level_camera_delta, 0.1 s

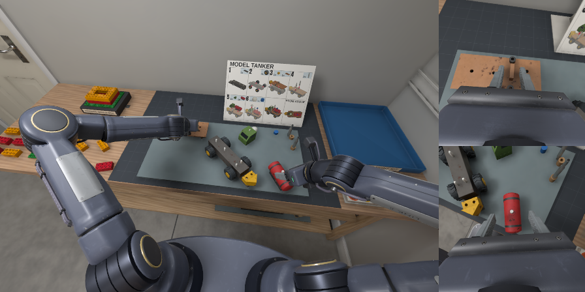R 239 568 327, -20 84 51, 93 0 37, 72. L -135 613 603, 8 68 73, 99 0 -11, 33. Base. Camera 1501, 0 79 61, 100 0 0

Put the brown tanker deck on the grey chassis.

R500500500 L501509503500500500500 B500500500
